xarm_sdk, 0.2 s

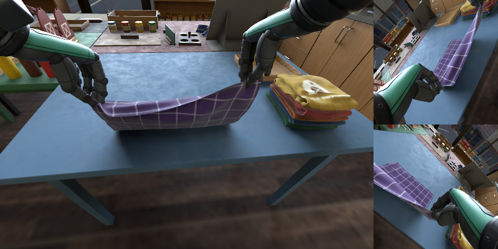R 488 -173 212, 0 0 -100, 99 17 0, 0, tips 14 43 122, 21 53 126, 4 53 125, -13 47 122, -28 49 110. L 478 144 184, -1 0 -100, -87 49 1, 0, tips 16 -44 122, 21 -57 125, 4 -55 124, -12 -52 122, -28 -54 109. Base. Head -6 30. Camera 205 -10 377, 70 -9 -71, -10 -99 3
right.set_servo_cartesian([488.1, -173.0, 211.9, -179.9, 0.3, 99.9])
right.set_gripper_position(0)
right.move_thumb(14.0, 43.4, 122.4)
right.move_index(20.5, 53.1, 125.6)
right.move_middle(3.6, 52.9, 125.1)
right.move_ring(-12.6, 46.6, 122.0)
right.move_little(-27.9, 48.8, 109.6)
left.set_servo_cartesian([477.6, 144.2, 183.6, 179.5, -0.3, -119.1])
left.set_gripper_position(0)
left.move_thumb(16.2, -43.6, 121.8)
left.move_index(21.4, -57.3, 125.2)
left.move_middle(4.3, -54.9, 123.9)
left.move_ring(-12.1, -52.2, 121.7)
left.move_little(-28.0, -53.7, 109.3)
base.move(0.0, 0.0, 0.0)
head.move(-6.0, 29.9)

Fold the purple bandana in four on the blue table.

right.set_servo_cartesian([503.9, -173.4, 198.1, -179.1, 0.5, 99.4])
right.move_thumb(16.5, 54.2, 117.6)
right.move_index(20.5, 43.2, 121.5)
right.move_middle(4.4, 48.7, 123.3)
left.set_servo_cartesian([490.1, 145.7, 171.6, 178.3, -0.3, -115.7])
left.move_thumb(17.1, -52.1, 118.3)
left.move_index(20.6, -48.4, 122.0)
left.move_middle(4.7, -53.8, 123.7)
left.move_ring(-12.1, -52.1, 121.7)
left.move_little(-27.9, -53.7, 109.3)
base.move(-0.1, 0.0, 0.0)
